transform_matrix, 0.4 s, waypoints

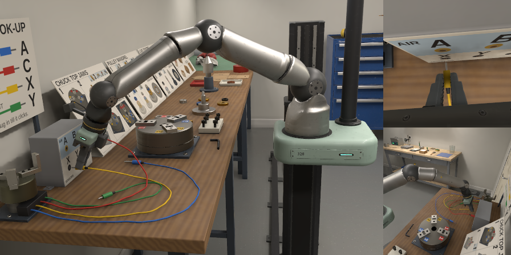R 408 -653 58, 0 -43 -90, -100 -2 0, 10. Camera 1409 -103 484, -93 -20 -29, -20 98 -5
matrix: 0.017 -1.000 0.004 0.408 -0.903 -0.017 -0.429 -0.653 0.429 0.003 -0.903 0.058; gripper: 0.010

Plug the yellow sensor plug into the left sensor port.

matrix: 0.016 -1.000 0.005 0.407 -0.903 -0.017 -0.429 -0.664 0.429 0.003 -0.903 0.059; gripper: 0.000
